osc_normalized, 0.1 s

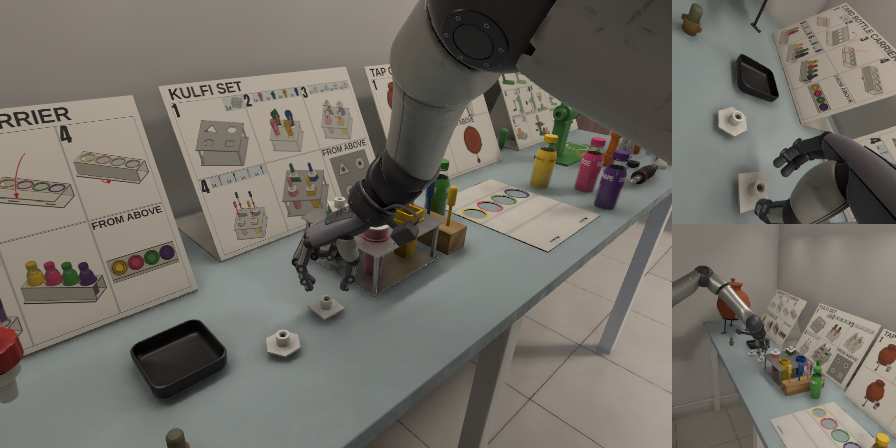R 424 -470 51, 0 0 -100, 100 -7 0, 35, tips 12 16 104, 20 63 105, 5 63 105, -8 34 55. Base. Camera 389 27 399, 5 -89 -46, -100 -6 2

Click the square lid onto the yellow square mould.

[0.000, 0.002, -0.031, 0.000, 0.000, 0.000, 0.29, 0.005, 0.025, 0.000, 0.000, -0.032, 0.000, 0.000, -0.024, 0.000, 0.000, 0.000, 0.000, 0.000, 0.000, 0.000]
